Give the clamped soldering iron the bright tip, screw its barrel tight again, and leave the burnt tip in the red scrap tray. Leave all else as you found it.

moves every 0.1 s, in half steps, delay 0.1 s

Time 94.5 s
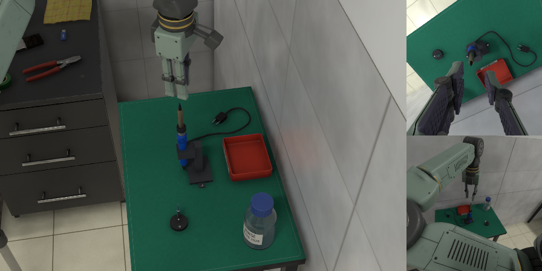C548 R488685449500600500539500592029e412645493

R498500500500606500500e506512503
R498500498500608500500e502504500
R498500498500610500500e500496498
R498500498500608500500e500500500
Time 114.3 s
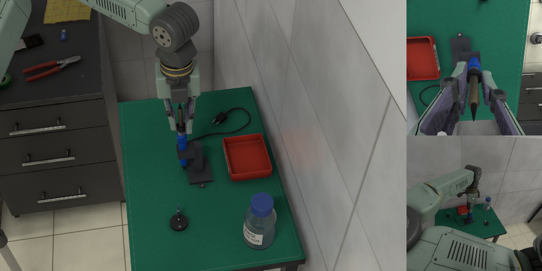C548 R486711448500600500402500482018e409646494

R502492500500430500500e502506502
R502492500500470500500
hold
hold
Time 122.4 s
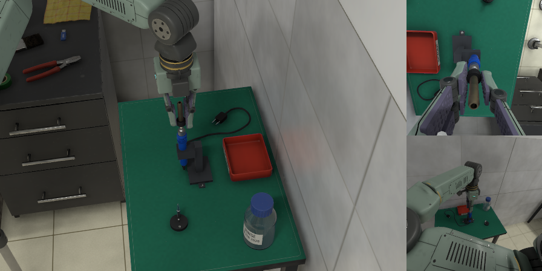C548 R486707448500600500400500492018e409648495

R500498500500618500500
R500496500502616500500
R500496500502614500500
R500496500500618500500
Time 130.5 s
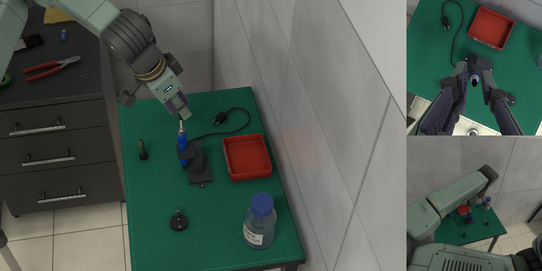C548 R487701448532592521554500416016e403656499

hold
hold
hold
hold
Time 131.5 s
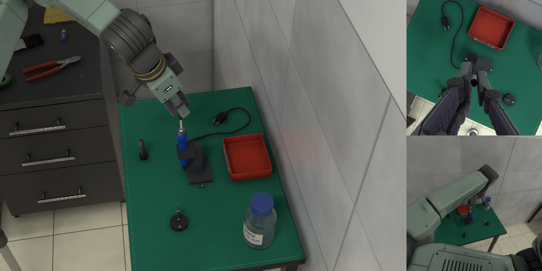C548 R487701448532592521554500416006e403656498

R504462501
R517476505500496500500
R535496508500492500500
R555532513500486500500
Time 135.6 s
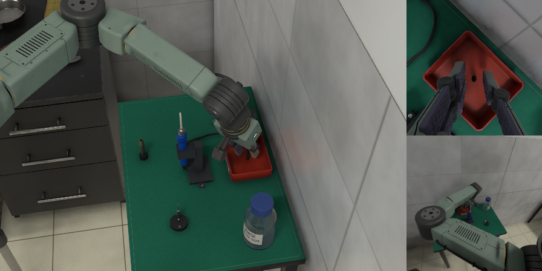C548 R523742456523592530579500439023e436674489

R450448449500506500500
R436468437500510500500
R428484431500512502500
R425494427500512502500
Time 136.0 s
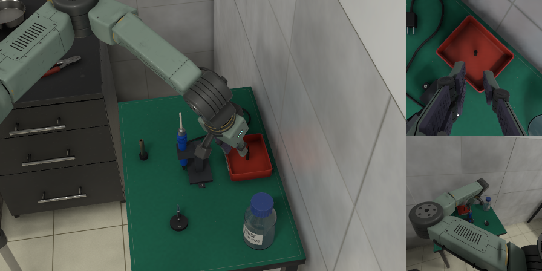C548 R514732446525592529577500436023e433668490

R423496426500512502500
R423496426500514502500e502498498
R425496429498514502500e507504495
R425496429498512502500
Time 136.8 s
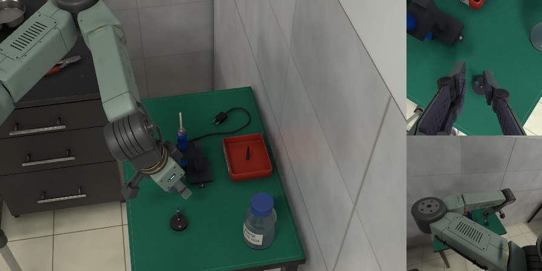C548 R484730417529593524564500423023e437665488

R493520493500502500500
R502514500
hold
R500502500
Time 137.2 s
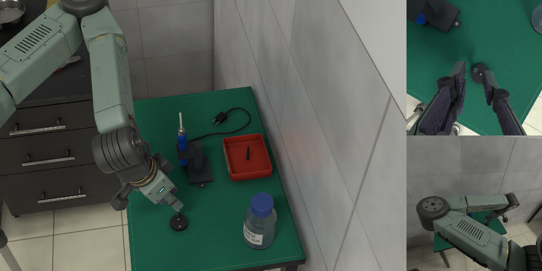C548 R481734414530592524562500421023e439667486

hold
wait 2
R502508502500500500496
R506518503
R509532506
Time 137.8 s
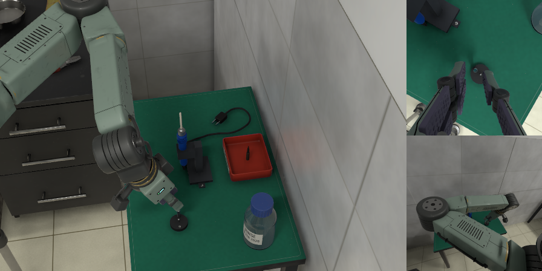C548 R481734414530593523562500421023e439667487

R511540506
R509538508e500526502
R507528505
R505520505
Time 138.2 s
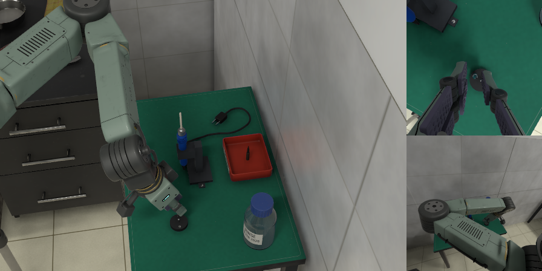C548 R483742415530593524562500421019e440671487

R504514503
R502508502
hold
hold
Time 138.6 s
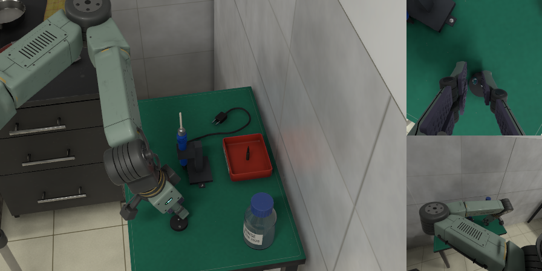C548 R484745416530593524562500421019e439673487

R500500500500500500480
hold
hold
hold
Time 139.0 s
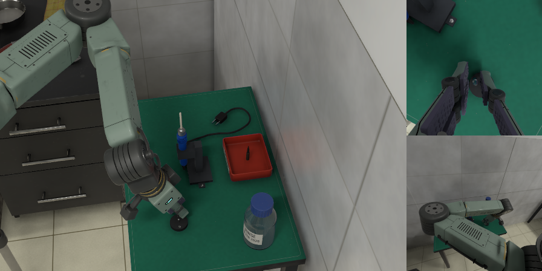C548 R484745416530593524562500421012e439673487

hold
hold
hold
hold
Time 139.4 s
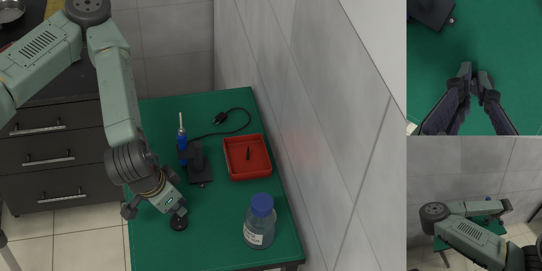C548 R484745416530593524562500421007e439673487

R500490500
R500480500
R500464500
R500452500
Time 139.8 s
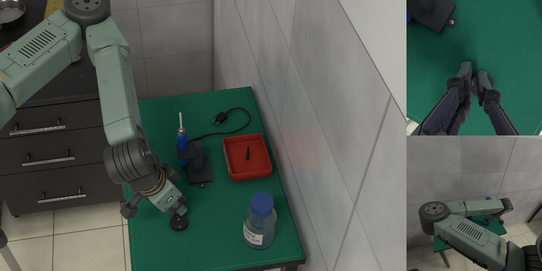C548 R484743416530593523562500421006e439672487

R501430506
R502416514e473464514
R503404531
R505406543500500502500
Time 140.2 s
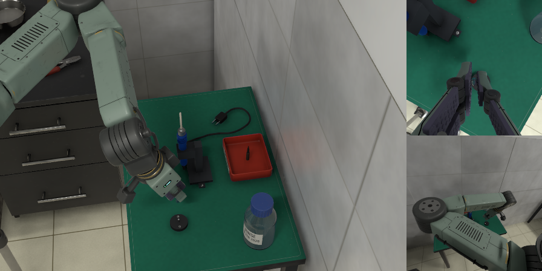C548 R484730417530593523562500421006e436665488

R505404554
R505408556
R506410562
R507416566
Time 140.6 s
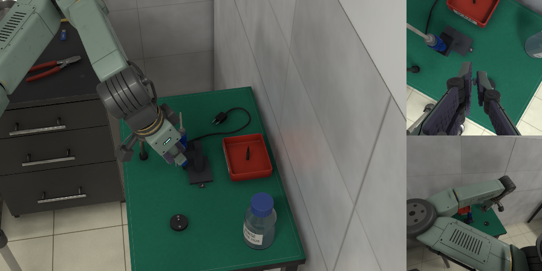C548 R485710427529593523561500421006e424657493

R506426572
R508438574e434468509
R507460566e440470506
R504484547e458488507
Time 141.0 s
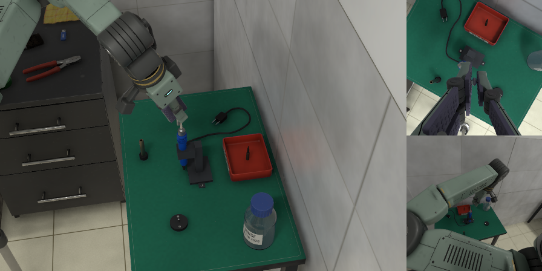C548 R486695441529593523561500421006e411652496

R504506527
R502518512
R500516502
hold
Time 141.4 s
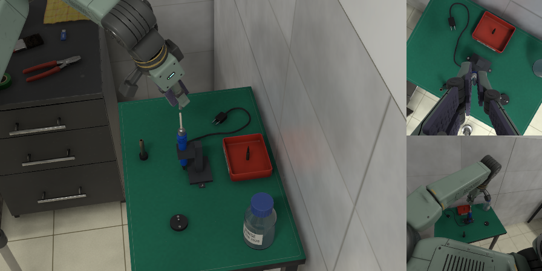C548 R487694448529593523562500421006e406652497

hold
hold
R500504500
R498506498
R498508498
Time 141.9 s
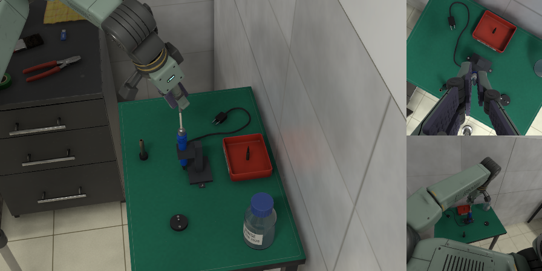C548 R487695448529593523562500421006e405652497

R500508498
R500508500
R500508500
hold
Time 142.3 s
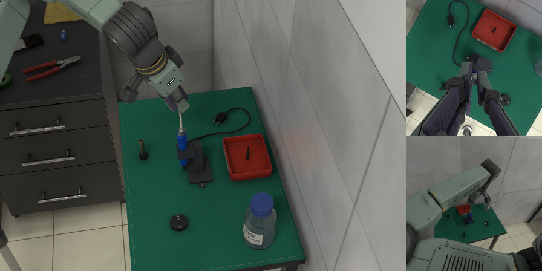C548 R487697448529593523562500421006e406653497

hold
hold
R500506500
R500514500
R500518500
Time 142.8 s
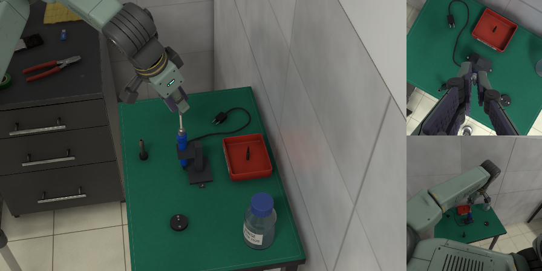C548 R487698448529593523562500421006e406653497

R500518500500500500519
hold
R500504500
hold
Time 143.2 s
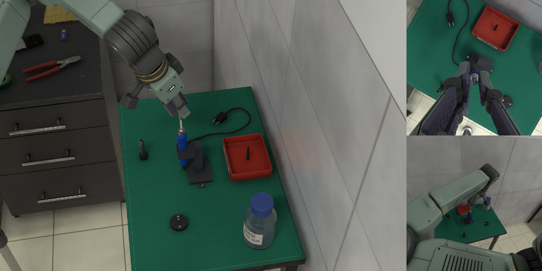C548 R486701448529593523562500421011e406655498

hold
hold
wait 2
R496490497
R493476495
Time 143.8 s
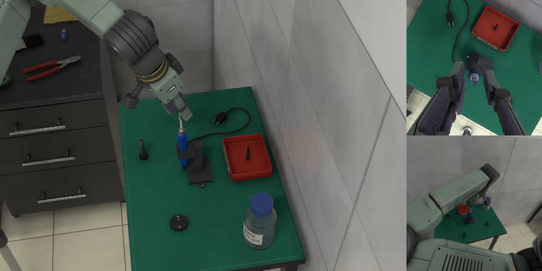C548 R486701448529593523562500421025e406655498

R486454489
R476442486498498500505
R457468491493490505500
R443514503488480510500
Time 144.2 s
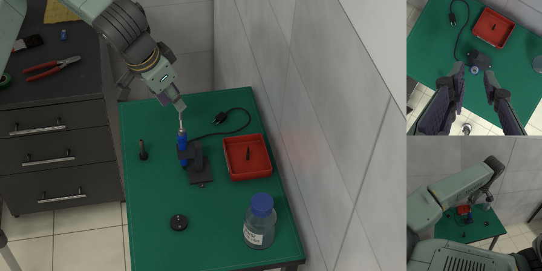C548 R483692445529593523562499422028e404651497

R433554513484474513500
R434574519481472515500
R441584527479470517500
R452590535479468517500
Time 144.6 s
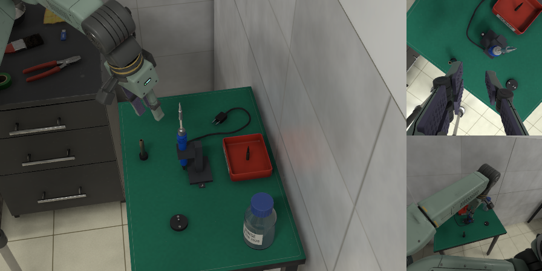C548 R469703448517597516576497435030e395656499

R467590541481470517500
R476590545481472515500
R483584540486476514500
R489572531488480510500
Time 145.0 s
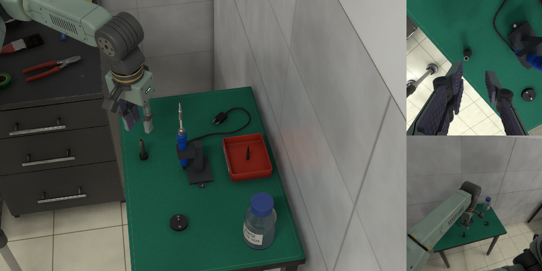C548 R463720456505600505587498450030e385668502

R495556517
R499536508
R500516502
hold
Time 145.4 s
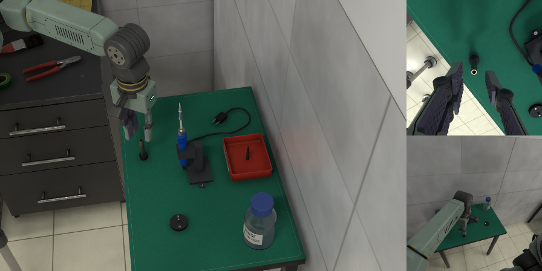C548 R462732460500600500591500458030e382675502

hold
R500510500500500500496
R500526500
R500548500
R500562500
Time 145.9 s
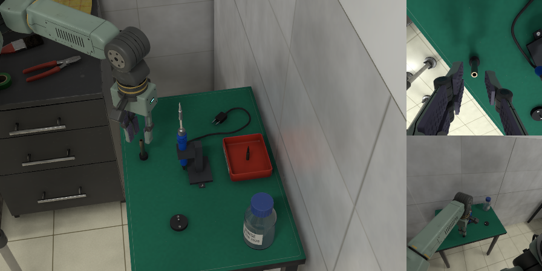C548 R462735460500600500591500458027e382676502

R500562500
R500552500
R498536500
R498526500
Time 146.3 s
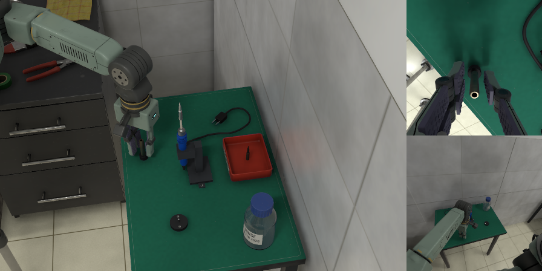C548 R462746460500600500591500458026e382682502

R500514500
hold
hold
R500500500500500500482
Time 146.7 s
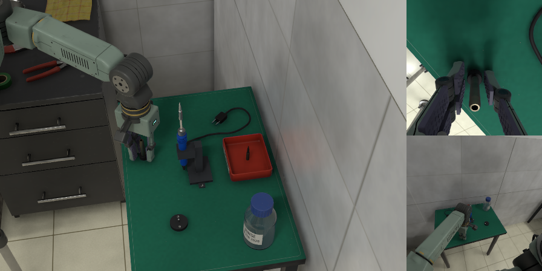C548 R462750460500600500591500458026e381684502

hold
hold
hold
hold
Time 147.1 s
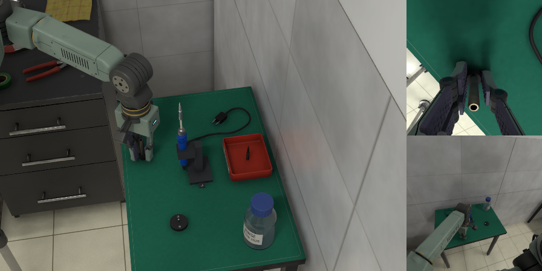C548 R462750460500600500591500458019e382684502

hold
hold
hold
R500490500e500500500
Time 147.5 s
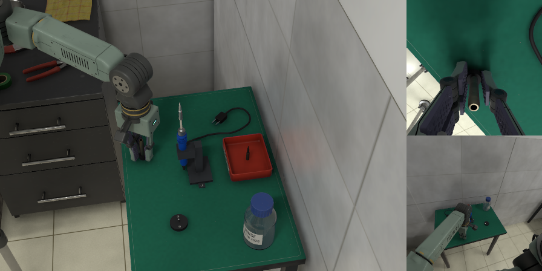C548 R462750460500600500591500458019e381684502

R500476500e500496500
R502454500
R504436499500498500500
R509426495500486500500
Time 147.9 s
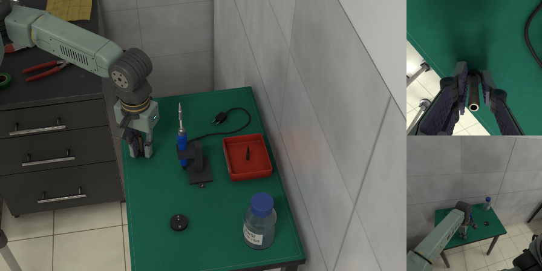C548 R462745460500600500591500458018e381682502

R513420492500474500500
R518418491500466500500
R520422489500464500500
R522420488500464500500
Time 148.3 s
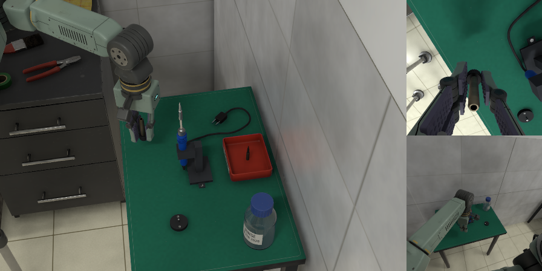C548 R464729459500600500596500472018e385673502

R522420489500464500500
R522422489500464500500
R522422489498464502500
R524420488498462500500
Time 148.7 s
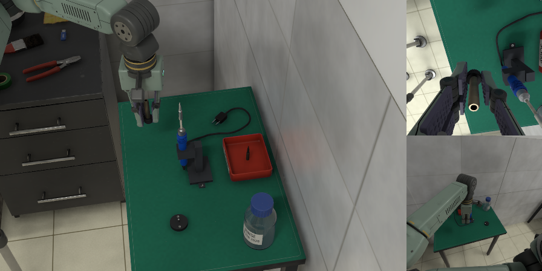C548 R469713457500600501600500498018e391663501

R524424490500464500500
R531430485500464500500
R540436480500464500500
R549446476500464500500
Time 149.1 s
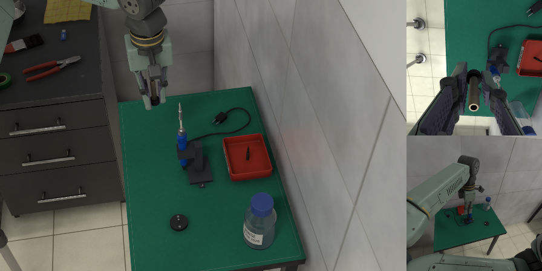C548 R474697454500600500597500524018e397652498

R553458474500466500500
R546480477500472500500
R533500483500480498500
R517516493500490498500
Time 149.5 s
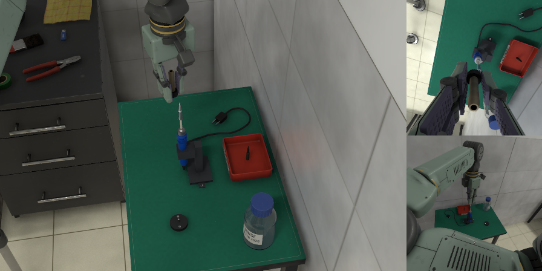C548 R483688449499600500589501545018e408643493

R509520497
R502516498
R500506500
hold
